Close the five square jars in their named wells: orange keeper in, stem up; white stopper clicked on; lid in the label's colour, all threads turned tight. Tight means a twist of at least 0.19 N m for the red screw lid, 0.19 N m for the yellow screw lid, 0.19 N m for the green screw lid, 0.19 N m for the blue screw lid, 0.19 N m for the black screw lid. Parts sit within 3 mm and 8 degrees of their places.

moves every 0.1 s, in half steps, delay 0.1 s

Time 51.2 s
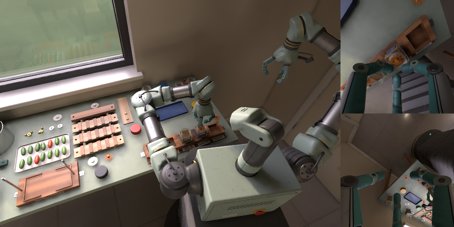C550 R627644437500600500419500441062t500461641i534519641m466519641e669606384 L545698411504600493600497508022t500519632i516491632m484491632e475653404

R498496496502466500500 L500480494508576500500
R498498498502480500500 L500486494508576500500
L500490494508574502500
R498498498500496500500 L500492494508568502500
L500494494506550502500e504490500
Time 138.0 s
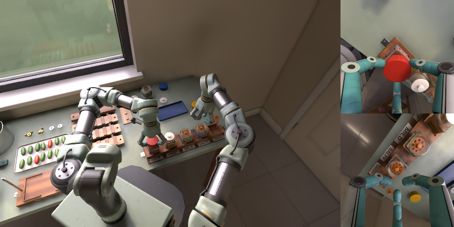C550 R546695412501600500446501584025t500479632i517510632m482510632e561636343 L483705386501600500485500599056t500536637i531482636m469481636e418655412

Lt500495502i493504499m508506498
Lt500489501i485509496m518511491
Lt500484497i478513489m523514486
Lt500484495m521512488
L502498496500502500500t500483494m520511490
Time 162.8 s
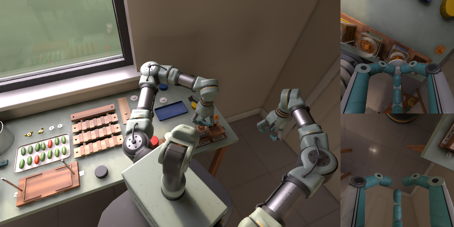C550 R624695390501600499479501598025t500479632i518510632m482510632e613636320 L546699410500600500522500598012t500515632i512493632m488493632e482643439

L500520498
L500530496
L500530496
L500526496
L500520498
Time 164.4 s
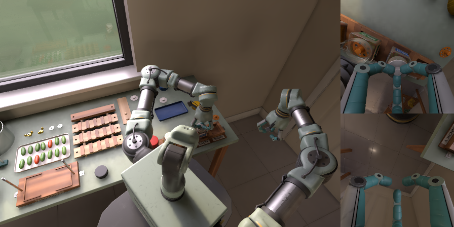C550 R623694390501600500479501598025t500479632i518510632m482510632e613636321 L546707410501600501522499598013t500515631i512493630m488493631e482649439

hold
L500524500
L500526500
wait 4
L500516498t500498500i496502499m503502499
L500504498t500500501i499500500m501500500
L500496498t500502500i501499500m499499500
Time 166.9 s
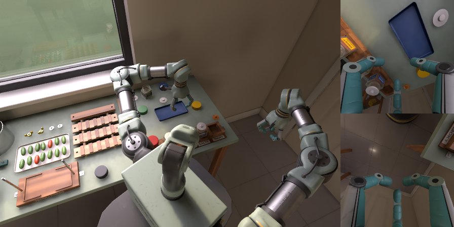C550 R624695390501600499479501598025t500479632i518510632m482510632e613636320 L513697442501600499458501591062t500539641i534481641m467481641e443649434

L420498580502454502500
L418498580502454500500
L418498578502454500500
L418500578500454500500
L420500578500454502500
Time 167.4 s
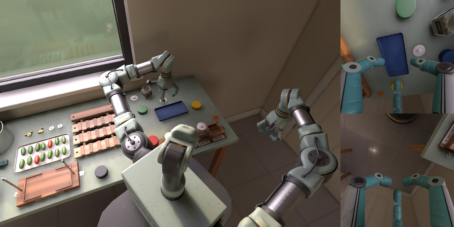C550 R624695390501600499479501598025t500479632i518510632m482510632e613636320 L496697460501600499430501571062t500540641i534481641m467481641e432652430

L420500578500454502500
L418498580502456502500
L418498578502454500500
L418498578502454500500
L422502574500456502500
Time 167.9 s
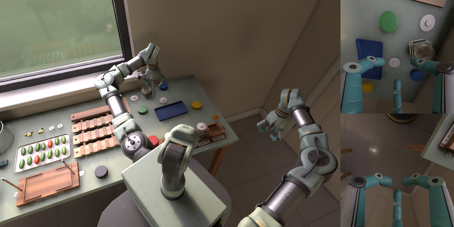C550 R624695390501600499479501598025t500479632i518510632m482510632e613636320 L478698478501600499409501542062t500540641i534481641m467481641e430653429

L441512556500466502500
L461524537502476502500
L482520516502486500500
L492510506
hold
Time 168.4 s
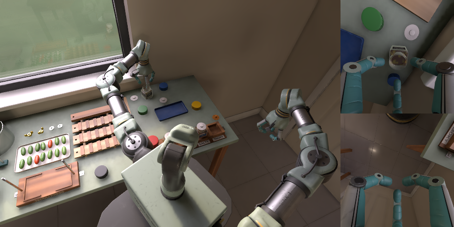C550 R624695390501600499479501598025t500479632i518510632m482510632e613636320 L468702489501600498402501522062t500540641i534481641m467481641e431654430

hold
L500496496
hold
hold
L500494496
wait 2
L500496496
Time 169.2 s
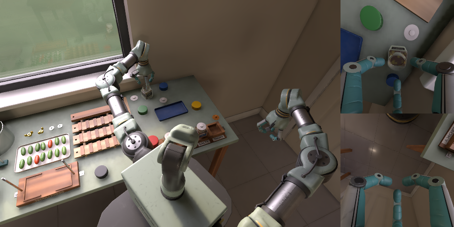C550 R624695390501600499479501598025t500479632i518510632m482510632e613636320 L468702489501600499402501522062t500540641i534480641m467481641e431654429

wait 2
L500514496502500502500
L500530494t500498498i497502495m503502495
L500544494t500494494i496502494m504502494
L498546496t500495494i496502494
L498540498502500500500i496502495m503502495
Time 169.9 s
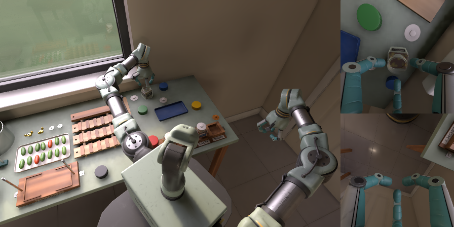C550 R624695390501600499479501598025t500479632i518510632m482510632e613636320 L468708488500600499402500522054t500536638i530482637m470483637e430656429

L500530498t500499498i496502497m504502497
L500516496t500499499i496502498
Lt500498498i501500500m504502499
Lt500497498m499499500
Lt500498500i499501499m499500500
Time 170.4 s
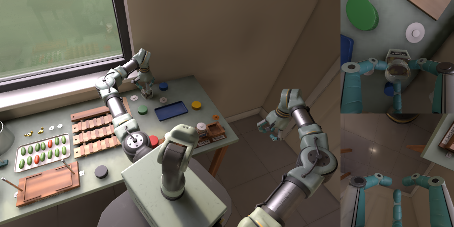C550 R624695390501600499479501598025t500479632i518510632m482510632e613636320 L468713489500600500402500522048t500533634i527484633m473485633e429657429

Lt500495500i491505496m506504497
Lt500490498i484509492m514508493
Lt500486495i480512488m519511489
R496496496500498500500 L500492496i482511489
R480488495500490500500 L500474498m517509490
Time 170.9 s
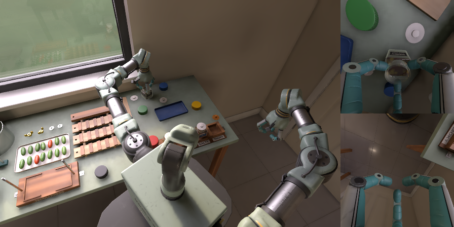C550 R624695390501600499479501598025t500479632i518510632m482510632e613636320 L467713489499600500402499522045t500532635i525485632m474486633e429657429

R464482495502482500500 L506452494t500485493i483510490m517508491e512484504
R458490495502478502500 L529434477500504500500e514478504
R462504495502478502500 L559428454500508500500
R474510495 L592440430500510500500
R488506496 L612454417500512500500
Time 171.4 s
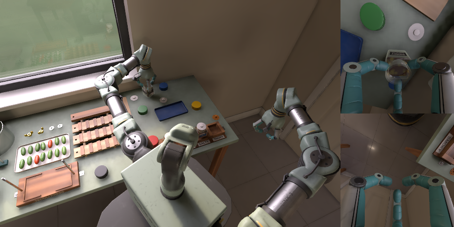C550 R617694390500600500466500594025t500479632i518510632m482510632e614635319 L474703484500600500403500525045t500533636i525486632m474487632e430653429

R496500496500498500500 L622464411500512500500
L624468407500512500500
L624468407500514500500t500484492i484510491
L625468405500514500500
L625468405498514498500
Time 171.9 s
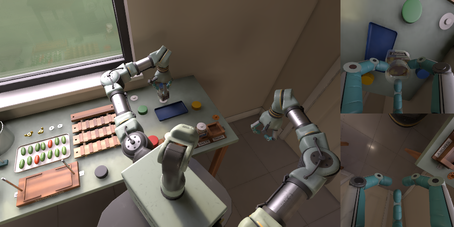C550 R616695390500600500465500594025t500479632i518510632m482510632e614635319 L500696465499600501406499534045t500533636i525486632m474486632e441650434

L624468407498512498500e593476526
L624468407498512498500e599470523
L624468407500514500500
L625468405500514500500
L625468405500514500500
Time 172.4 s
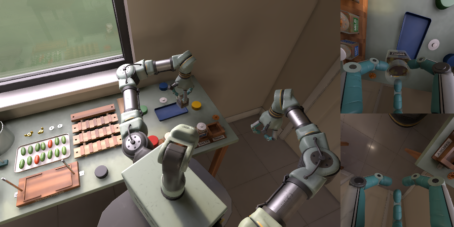C550 R616695390500600500465500594025t500479632i518510632m482510632e614635319 L528690446499600500410499543045t500532636i525486632m474486632e462644438

L624470407500512500500t500484491i485511492m516507492
L624472407500512498500
L622484409500512498500
L614504415500514498500
L592540430500512500500
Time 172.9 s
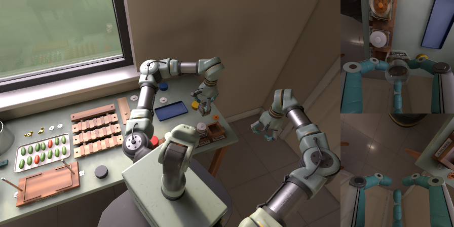C550 R616695390500600500465500594025t500479632i518510632m482510632e614635319 L555686426499600501414499551045t500532636i526486632m474486632e490640437

L567570450500510500500
L537582469
L516570484
L502542492500502498500
L500518496
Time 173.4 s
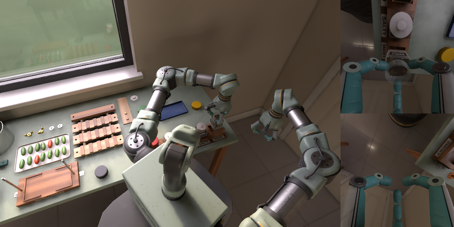C550 R616695390500600500465500594025t500479632i518510632m482510632e614635319 L567700418499600500417499556045t500532636i526486632m474486632e500650436

Lt500483490m516508493
hold
hold
hold
hold
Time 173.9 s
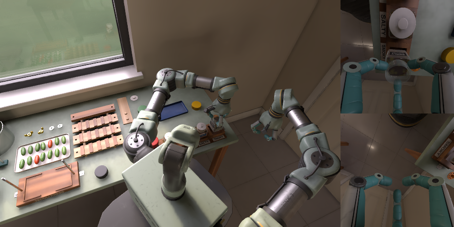C550 R616695390500600500465500594025t500479632i518510632m482510632e614635319 L567702418500600501418499557045t500532636i526486632m474486633e500651436

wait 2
L498508498502500502500
L498522500504498504500
L498534498
L498534498
L498532498502500500500
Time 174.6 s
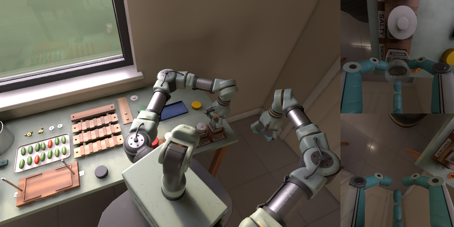C550 R616695390500600500465500594025t500479632i518510632m482510632e614635319 L567706418498600502417497556045t500532636i526486632m474486633e501653436

L498524498t500483489i485511492
L500514496
hold
hold
hold
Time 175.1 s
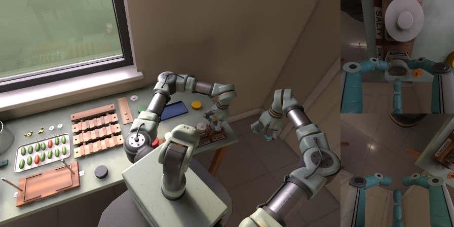C550 R616695390500600500465500594025t500479632i518510632m482510632e614635319 L567711418498600503417497556045t500532635i526486632m474485633e501656436

L498496498
hold
R500498498500496500500 Lt500491496i492506497m508505497
R500498498500488500500 L498492498t500500501i499500500m501500500
R498498496500480500500 L500488498t500501501i501499500m499499500
R498498496500476500500 L500486498t500503503i502499500m498499499
R498496496500478500500 L500480496500508500500t500504504i503499502m497498501
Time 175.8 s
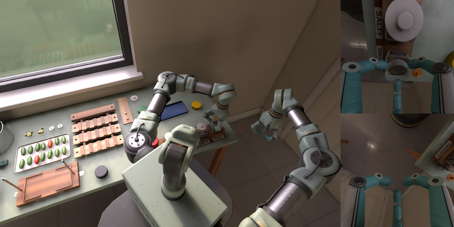C550 R616695390500600500458500591025t500479632i518510632m482510632e614635319 L567710418498600503417497556048t500533637i528485633m473485634e500655436

R500496496500484500500 L500472496500522500500t500506507i507496508m492495508
R500496498502490500500 L500462496498538500500t500503503i507496509m494496508
L500454496498550500500i504497506
R498498496 L500454496498556500500i500499501
R498498496500500500500 L498460496498558500500t500501499
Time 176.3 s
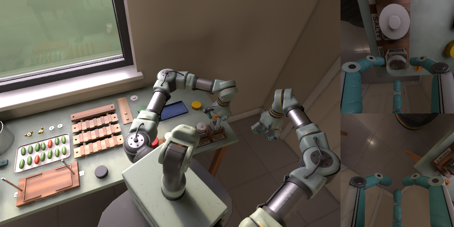C550 R616694390500600500449500586025t500479632i518510632m482510632e614635319 L567704418499600502432498574063t500538642i535480642m466480641e500649436

L498470498498560500500t500501499
L498480498498560500500
L498488500498560500500t500495496i493504491m507504491
L500494498498558500500t500488492i490506492m510506492
L500496498498550498500i490506493m510506493
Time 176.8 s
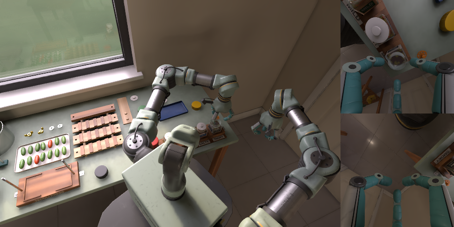C550 R616695390500600500449500586025t500479632i518510632m482510632e614635319 L567699418499600501472499596055t500536639i530483637m470482637e499644436

L500496498500538498500i491505497m509505497
L498496498500524500500i495503499m506503499
Lt500498499i495503499m505503499
Lt500496499i497502500m503502500
Li501500500m500501500
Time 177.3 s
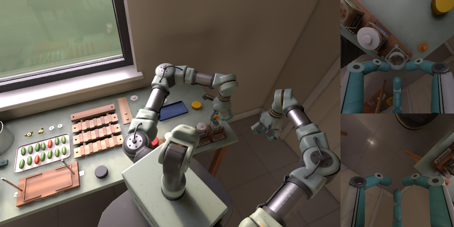C550 R616694390500600500449500586025t500479632i518510632m482510632e614635319 L567699418500600500494500600032t500526633i520489632m481489632e499643435

Lt500495498i497502498m504502498
Lt500498500i499501500m501501500
Lt500498499i495502498m505502498 B501499503
Lt500494497i490506494m510506494 B503498513
Lt500499500i498501499m502501499 B506496528
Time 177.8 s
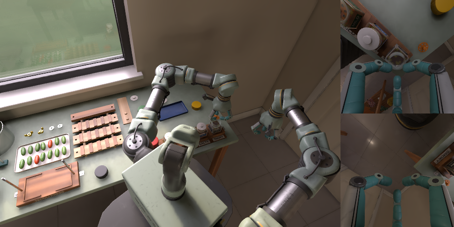C550 R616694391500600500449500586025t500479632i518510632m482510632e614635321 L566699418500600500493500600023t500521631i517490631m484491631e497643435

Lt500500502i503498503m497498503 B510493542
Lm494496504 B513491554
B515490563
B517490569
Lm499500500 B518489573
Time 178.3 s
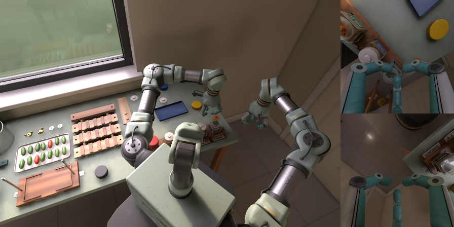C550 R605695412500600500434500575025t500479632i518510632m482510632e616635345 L551699430500600500475500597024t500520633i517490633m483490632e478643433

B517489574
B517490572
B516490566
B513491557
B510493545
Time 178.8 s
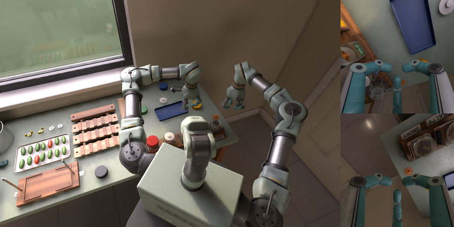C550 R582695438500600500416500555025t500479632i518510632m482510632e611635375 L526699441500600500450500587025t500520633i518490633m483490632e455643425

B508495532
B505497519
hold
hold
hold
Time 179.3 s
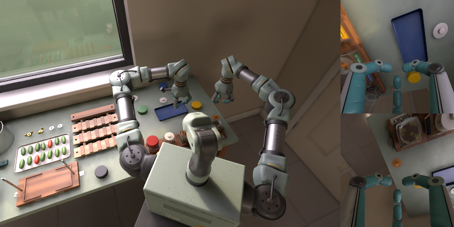C550 R574695444500600500412500548025t500479632i518510632m482510632e608635382 L517699443500600500443500582025t500520633i518490633m483490632e450643422

hold
hold
R502514498500494500500
R502534496500488500500
R502560494500478500500
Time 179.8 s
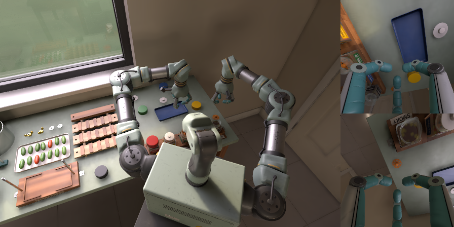C550 R574696444500600500411500546025t500479632i518510632m482510632e609636382 L517699443500600500443500582025t500520633i518490633m483490632e450643422

R502578494500470500500
R502586494500468500500
R502580494500470500500
R502558496500478500500
R502536496502486500500
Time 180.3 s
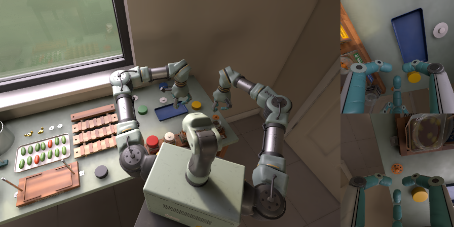C550 R574713444500600499404500527025t500479632i518510632m482510632e610646384 L517699443500600500443500582025t500520633i518490633m483490632e450643422

R500516496502492500500
hold
R500500496
hold
hold
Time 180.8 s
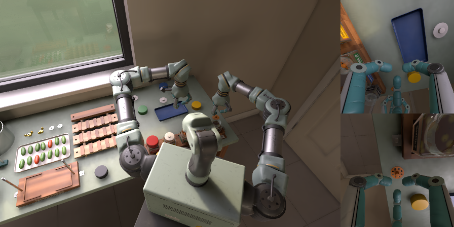C550 R574716444500600500402500522025t500479632i518510632m482510632e611648384 L517699442500600500443500582025t500520633i518490633m483490632e450643422

R502514496
R502532496t500503500i498499500m502499500
R502546496i498499499m503498499
R500548498i498499500m502499500
R500540498500500500500t500502499i498499499m502498499
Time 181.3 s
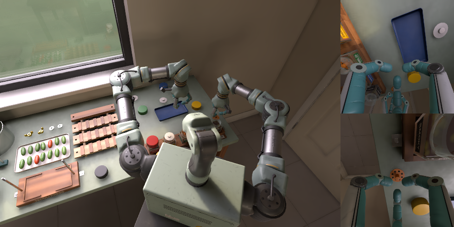C550 R574722443500600500402500522021t500482632i516509632m484509632e611652384 L517699442500600500443500582025t500520633i518490633m483490632e450643422

R500528498t500502501i498499501m502499501
R500514496t500504501i497498501m504498501
R500508496i497498501
Rt500504500i496498500m504498500
Rt500505500i496498500m505497500
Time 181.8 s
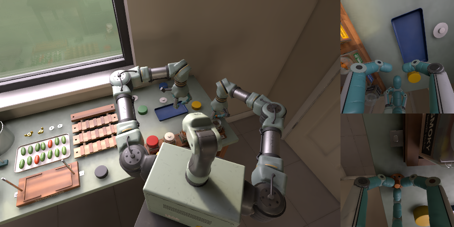C550 R574728443500600500402500522012t500486633i512507633m488507633e611655384 L517699442500600500443500582025t500520633i518490633m483490632e450643422

Ri496498500
Rt500500499i499499499m501499499
Rt500502497i496498496m504498496
R502494498t500505495i493496493m507496493 L498498498
R502482498500502500500t500507496i491495494m509495493 L484500506500494500500
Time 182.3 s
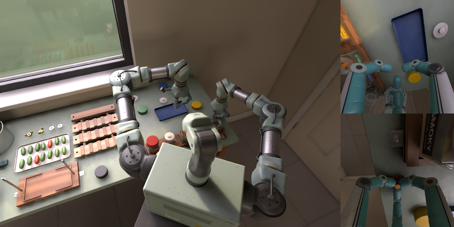C550 R574728444500600500402500522008t500488632i511506632m490506632e611655384 L517699442500600500443500582025t500520633i518490633m483490632e450643422

R500464496500504500500 L466504517502490500500
R500442496500510500500t500505497i492496495 L435510534502480500500
R500426496500514500500m508495495 L411514548502474500500
R500422498500522500500 L390518559504466500500
R500430498500528500500 L380520567504464502500
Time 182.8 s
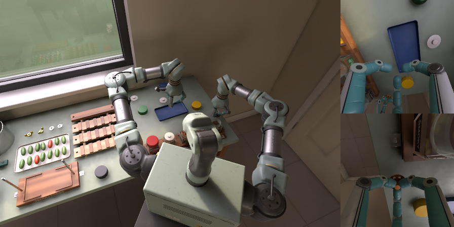C550 R574718444500600500404500528007t500489632i510506632m490506632e611648384 L505701449500600501433499575025t500520633i518490633m483490632e439646419

R500444498500528500500 L374522569504462502500
R502460496500522500500 L374520571504462502500
R502476496500514500500 L372520571506462500500
R502488496 L372520571506462500500
L372522569506460500500
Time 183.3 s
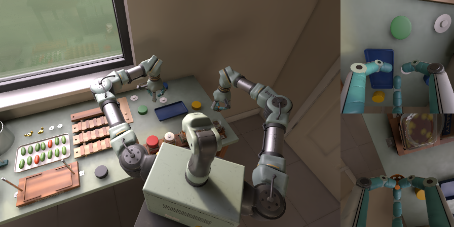C550 R574708444500600500410500543007t500489632i510506632m490506632e610643383 L478706465499600503415497553025t500520633i518490633m483490632e426649413

L374522569504462500500
L380520565504464500500
L392520559504466500500
L421526544504474502500
L451530527504482502500
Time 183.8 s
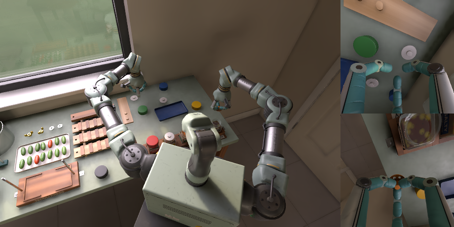C550 R574708444500600500410500544007t500489632i510506632m490506632e611643383 L451712480498600505404497527025t500520633i518490633m483490632e424653412

L480524511
hold
hold
hold
L500514496
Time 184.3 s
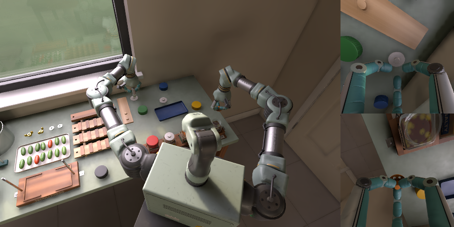C550 R574708444500600500410500544007t500489632i510506632m490506632e611643383 L447716483497600506402496522025t500520633i518490633m483490632e424655412

L498532498t500499500i499501500
L498546498m501500500
L500546500502500498500
L502538500
L500526498t500496500i496502500m503502500
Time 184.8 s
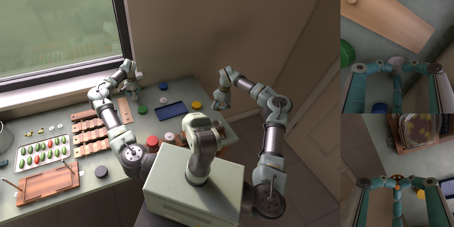C550 R574708444500600500410500544007t500489632i510506632m490506632e611643383 L447725483498600507402496522023t500519633i517490633m483490632e424660412

L500514498t500495500i495503500m504503501
Lm504503500
L502500498t500496500i495503500m504503500
Lt500500499i499501499m501501499
Ri493495495 Lt500498498i496502497m504502497
Lt500496496i494503495m507503495
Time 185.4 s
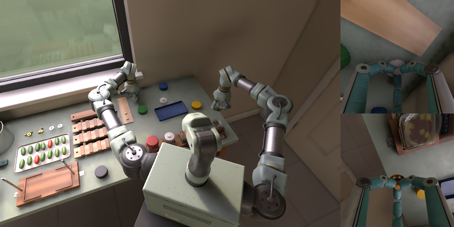C550 R574708444500600500410500544007t500489632i510506632m490506632e611643383 L447727483498600507402497522014t500515633i513493633m487493633e424661412

Lt500495497i493504495m507504495
R500494496 L500494496
R500476492500496500500 L500478494
R498454486500490500500 L502460492500498500500
R495442470500478500500 L506432484498494500500
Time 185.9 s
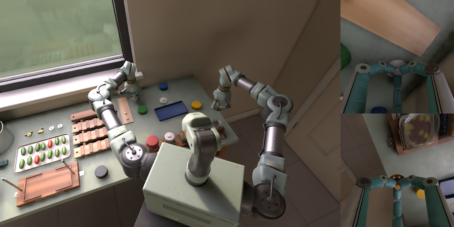C550 R574705443500600500409500542007t500488632i510506632m491506632e611641382 L446725483498600507402497522013t500514632i512493632m487493632e424660412

R489442454500468500500 L513414472496490498500
R486458440500462502500 L519406458492484498500
R484472434500460502500 L523414451492480496500
R484484430500460500500 L521446455492482498500
R484488430500460500500 L515480466494486498500
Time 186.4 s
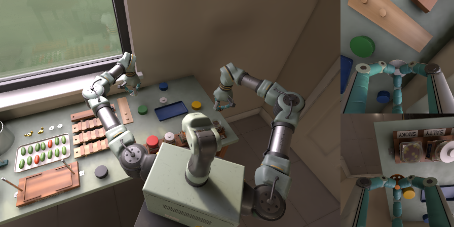C550 R570697430500600500401500513007t500488632i510506632m491506632e617634378 L451708475499600502400499510013t500514632i512493632m487493632e420651410

R482492430500460500500 L509500480
R482496433498460500500
R487506448498466500500
R491518462500476500500 L502496496498500500500
R497518478500486500500
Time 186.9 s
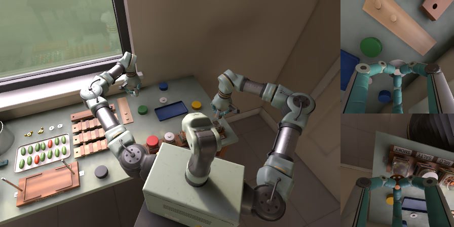C550 R567697419500600500401500489007t500488632i510506632m491506632e622633375 L451708473500600501400500507013t500514632i512493632m487493632e420652409

hold
hold
hold
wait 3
R500510498500500502500
R498522496
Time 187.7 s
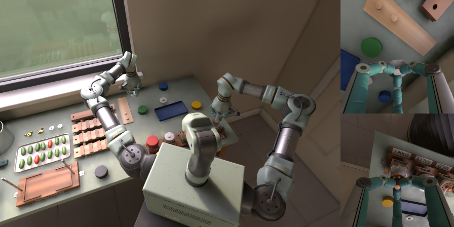C550 R567699418500600500401500486007t500488632i510506632m491506632e622634375 L451708473500600500400500507013t500514632i512493632m487493632e420652409

R498532496
R498534496
R500530498502500500500
R500524496
hold
